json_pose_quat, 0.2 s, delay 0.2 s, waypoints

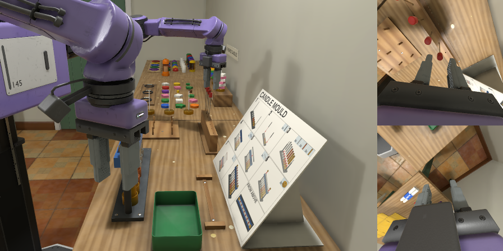R 601 -348 255, 0 0 -100, 99 -13 0, 42. L 570 439 226, 0 0 -100, 92 -39 0, 34. Base. Camera 826 -711 498, -27 90 -35, 95 30 2
{"right": {"position": [0.601, -0.348, 0.255], "rotation": [0.000, 0.750, 0.661, -0.001], "gripper": 0.042}, "left": {"position": [0.570, 0.439, 0.226], "rotation": [0.001, 0.835, 0.551, -0.003], "gripper": 0.034}, "base": [0.000, 0.000, 0.000]}

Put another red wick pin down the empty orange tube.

{"right": {"position": [0.601, -0.349, 0.255], "rotation": [0.002, 0.750, 0.661, 0.000]}, "left": {"position": [0.570, 0.437, 0.221], "rotation": [0.002, 0.836, 0.548, -0.001]}}
